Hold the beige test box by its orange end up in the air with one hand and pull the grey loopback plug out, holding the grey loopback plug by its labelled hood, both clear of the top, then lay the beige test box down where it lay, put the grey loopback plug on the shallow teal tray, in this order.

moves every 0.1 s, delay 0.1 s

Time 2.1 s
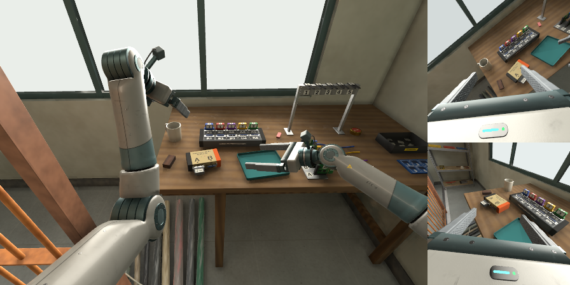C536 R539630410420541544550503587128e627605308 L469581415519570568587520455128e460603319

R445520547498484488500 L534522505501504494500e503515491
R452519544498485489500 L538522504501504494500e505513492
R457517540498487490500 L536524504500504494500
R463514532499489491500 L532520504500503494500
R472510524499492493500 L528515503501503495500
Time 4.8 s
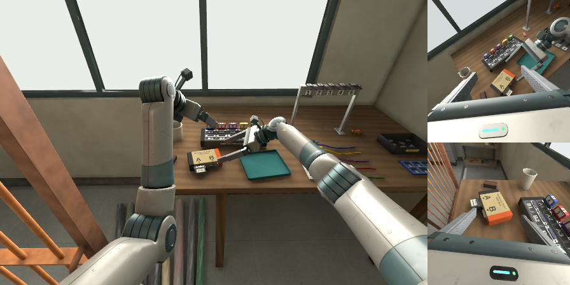C537 R513647433420557519524500597128e582596337 L491593418532567568585511449128e468609313

R475533498
R476524496
R479516494
R487508492501501500500
R495503489501500502500
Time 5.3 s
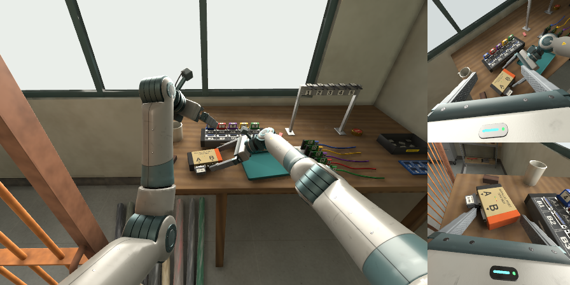C537 R505657433420557519524500597128e572598338 L492593418532567568585511449128e469609313

R502500484502500505500
R506498479502499508500
R507498475502498510500
R508497474502498510500
R508497475502498511500
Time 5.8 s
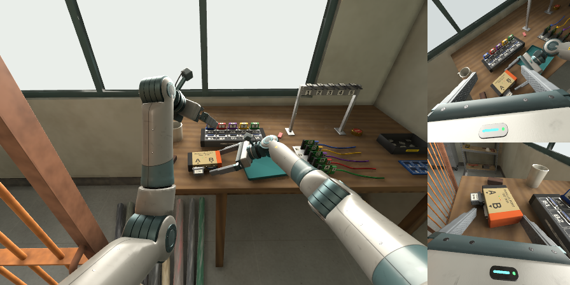C537 R507657426415549520523500597128e583607331 L491593418532567568585511449128e468609313

R508497475502498510500
R507498479502498509500
R506498483501499507500
R503498489501499505500
hold
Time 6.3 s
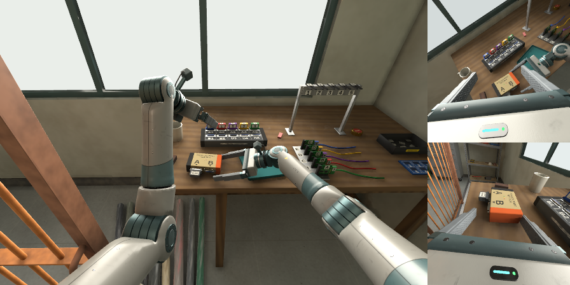C537 R510657419410539519521500598128e590615325 L491593418532567568585511449128e468609313

hold
hold
hold
R499499502500499500500
R499499505500497500500
R498498509500496500500
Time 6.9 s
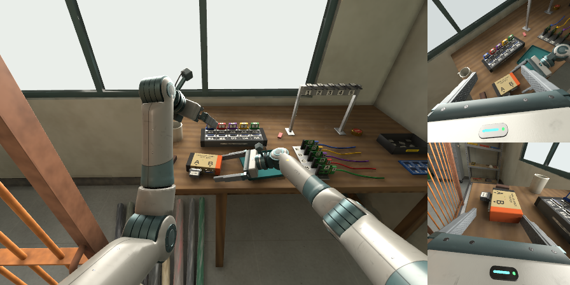C537 R510657419409537519520500598128e588614326 L491593418532567568585511449128e468609313

R498497509500496500500
hold
R499497502
hold
hold
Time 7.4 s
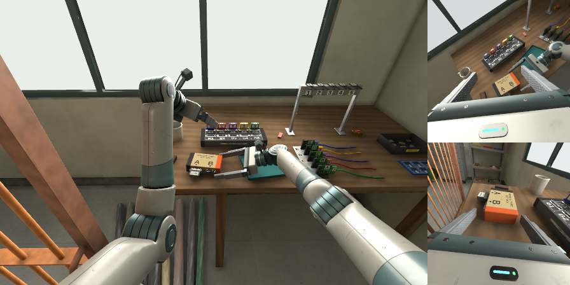C537 R510657422408537515516500599128e582609330 L491593418532567568585511449128e469609313

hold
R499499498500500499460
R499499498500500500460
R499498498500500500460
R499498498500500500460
